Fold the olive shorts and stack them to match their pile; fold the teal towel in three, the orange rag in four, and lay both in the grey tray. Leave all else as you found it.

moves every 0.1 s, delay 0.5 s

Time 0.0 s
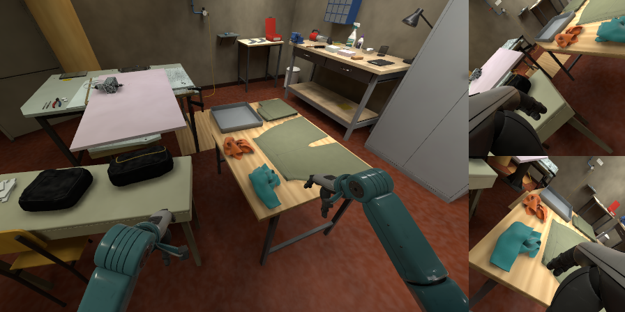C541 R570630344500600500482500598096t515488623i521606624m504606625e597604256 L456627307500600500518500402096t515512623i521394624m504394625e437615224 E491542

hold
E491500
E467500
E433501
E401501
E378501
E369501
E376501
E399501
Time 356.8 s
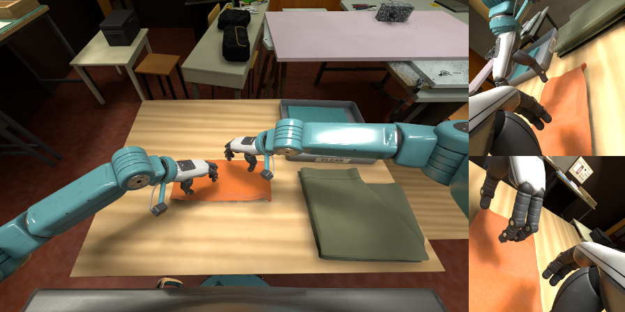C555 R504625333496600504414494550061t515509624i521585625m504584626e592557297 L479625312505600504416506447061t515491624i521416625m504416625e397587259 E500555

R485510505499484498500 L512510502500516501500
R487510504500485499500 L511510502500514501500
R489509503500487499500 L510509502499512501500
R491508502500490499500 L507507502499510501500
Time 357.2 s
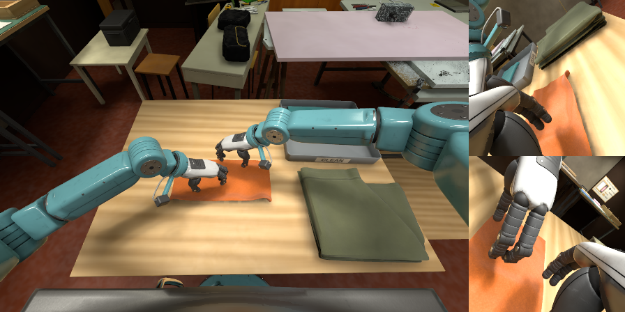C555 R499628336497600502404497529061t515509624i521585625m504584626e583555301 L484628313503600502405503468061t515491624i521416625m504416625e402586266 E500555

R493506502500493499500 L505505501500507501500
R496503501 L503503500500504501500
R498500500500499500500
R500500500
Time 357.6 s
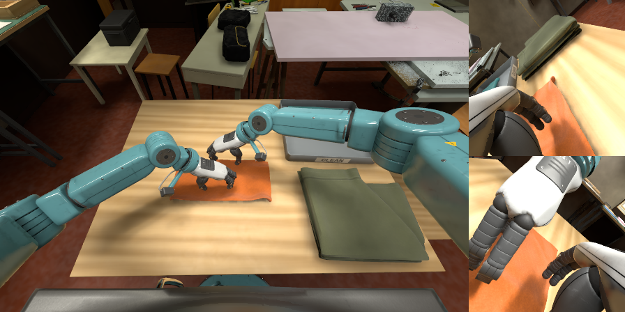C555 R493632338499600500400499507061t515509624i521585625m504584626e572561301 L489632314501600501401501489061t515491624i521416625m504416625e408586272 E500555

hold
hold
R500503500 L500503500
R500505499 L499506500
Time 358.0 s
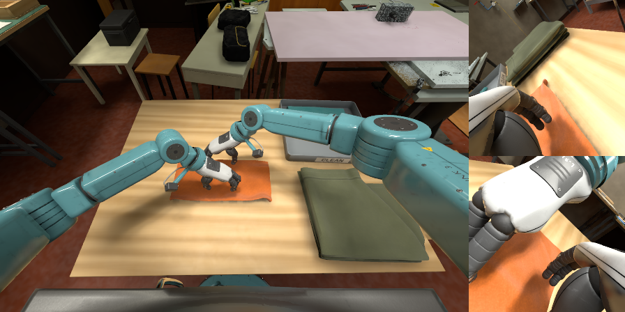C555 R490634338500600500400500498061t515509624i521585625m504584626e568563301 L491634314500600500400500498061t515491624i521416625m504416625e410586274 E500555

R500508499500500501500 L499508499500500499500
R500510499 L500510499
R500510499 L500510500
R500508499500500501500e499502499 L500509500
R500507499 L500506500500500499500
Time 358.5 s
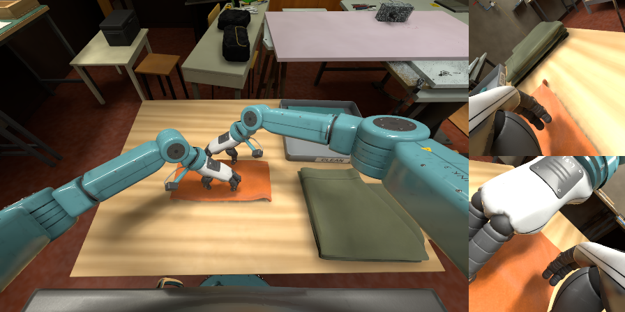C555 R490635338500600500400500498061t515509624i521585625m504584626e568563301 L491635314500600500400500498061t515491624i521416625m504416625e410586273 E500555

R500505500 L500505499
hold
hold
Rt500503500i500499500m500499500 Lt500497501i500501500m500501500
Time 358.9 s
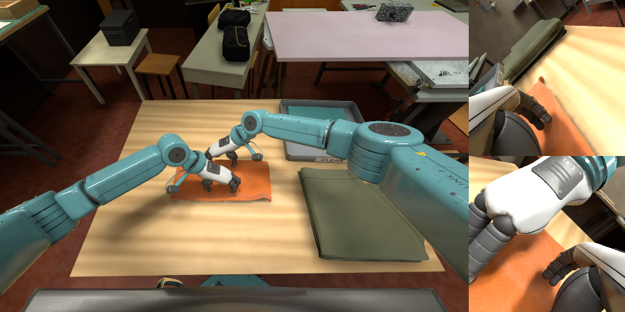C555 R490638338499600500400499498061t515509624i521585625m504584626e567566300 L490638314501600500400501498061t515491624i521416625m504416625e411588272 E500555

Rt500508500i500493500m500494500 Lt500492500i500506500m500506500
Rt500513500i500488500m500488500 Lt500487500i500512500m500512500
Rt500513500i500488500m500488500 Li500512500m500512500
Rt500511500i500488500m500488500 Lt501489500i500512500m500512500
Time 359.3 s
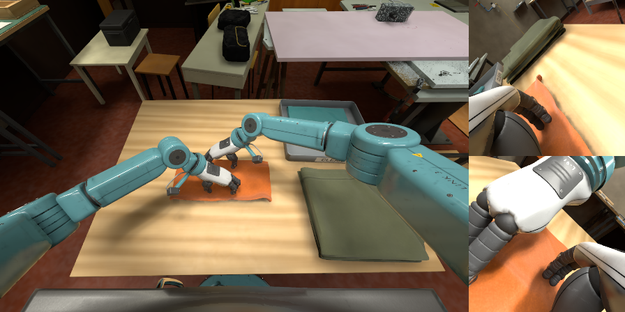C555 R490640338498600500400498498061t515509624i521584625m504584625e566566300 L491640314502600500400502498060t515491624i521416625m504416625e411588272 E500555

Rt500510500i500496500m500495500 Lt501490500i500505500m500505500
Rt500504500i500496500m500495500 Li500505500m500505500
Rt500504500i500497500m500496500 Lt500497500i500504500m500503500
Rt500501500i500499500m500499500 Lt501500500i500501500m500501500
Rt501515496i500492498m500495498 Lt501487497i499509498m500505499
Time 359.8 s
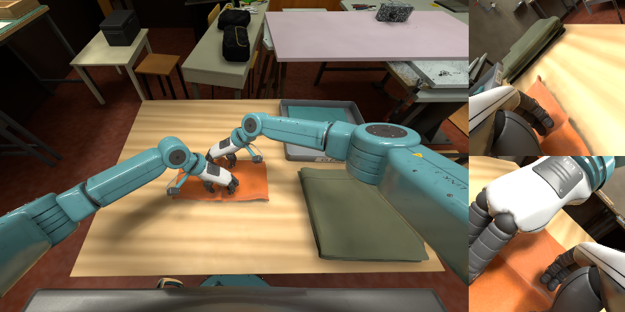C555 R490640338498600500400498498036t515521624i521571625m504571625e566566300 L491640314501600500400501498036t515480624i521429625m504429625e411588272 E500555

Rt502526491i499484495m500491496 Lt502476493i499515495m500508497
Rt502526491i499484495 Lt502475492i499516495m500509497
Rt501513496i500491498m500495499 Lt501488496i500508497
Rt500504500i500497500m500499501 Lt500497499i500503499m500502500
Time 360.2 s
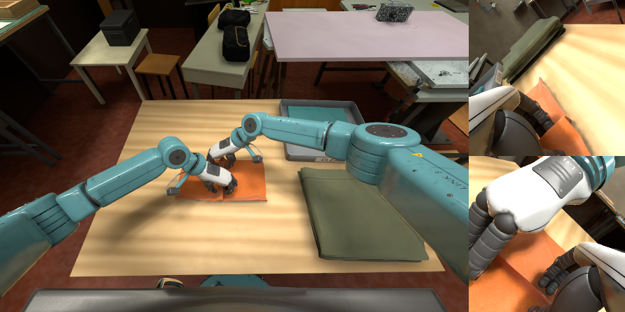C555 R490640338498600500400498498027t515525625i521567625m504566626e566566300 L491640314501600500400501498027t515475625i521433626m504433625e411588272 E500555

R500500500t500500501i500498500 Lt500501501i500501501m500500501
Rt499498501i500499500m500499501 Lt500503501i500500501
Rt499497502 Lt500503502
Rt499496502i500501501 Lt500503502m500500501
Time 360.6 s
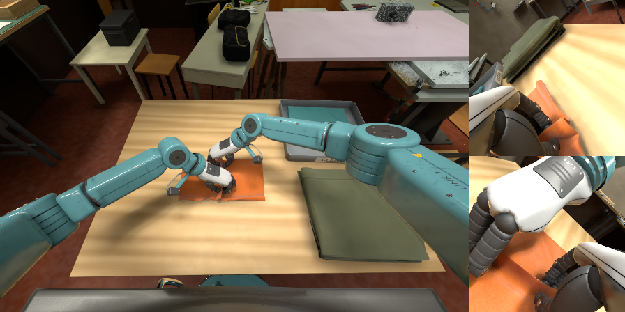C555 R490640338498600500400498498002t516542620i521557623m504559623e566566300 L491640314502600500400502498003t516460621i520442623m504441623e411588272 E500555

Rt500496502 Lt500503501i500499501
Rt500497501m500500501
hold
Lt500502501
Rt500498500
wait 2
Rt500498501i500501501
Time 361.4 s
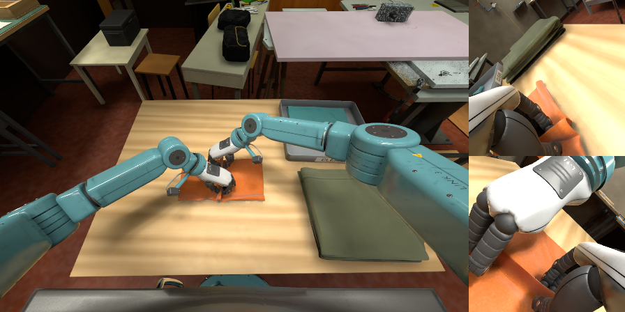C555 R490640338498600500400498498007t515536623i521559625m504558625e567566300 L491640314502600500400502498009t515465624i520442625m504441625e411588272 E500555

Rt500507498i500496499m500497499 Lt500493498i500504499m500503499
Rt502518494i500488496m500494498 Lt502482494i500511496m501507498
R500500500t503528488i499481492m500490496 Lt503472487i499518492m501510496
Rt503526487i499483492m500491496 Lt503473487i499518492m501509496
Rt503526487i499482492 Lm500508496
Rt504527487m501490496 L500500501m500508496
Lt505473486i503519491m500509496
Rt504528487i492486494m501488495 L500500500
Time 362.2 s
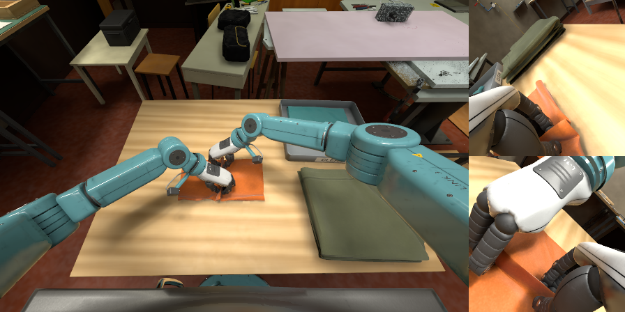C555 R490640338498600500400498498001t516540623i521556624m504556624e567566300 L490640314501600500400501498001t516460623i521445624m504444624e411588272 E500555

R500499500t504528486 Lt505472486
Rt504528486i493484492 L500499500
Ri498480491m500488495 Li503520491m501509496
hold
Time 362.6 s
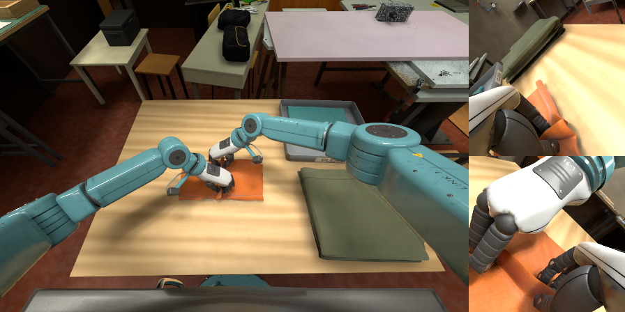C555 R490640337498600500400498498000t515540623i528551623m504557625e567566300 L490640314502600500400502498000t514460623i517445624m504445624e411588272 E500555

Rt504528486i495482491
Ri496481490m501488494
Rt506529486 Lt504471486m500510495
Ri499480490
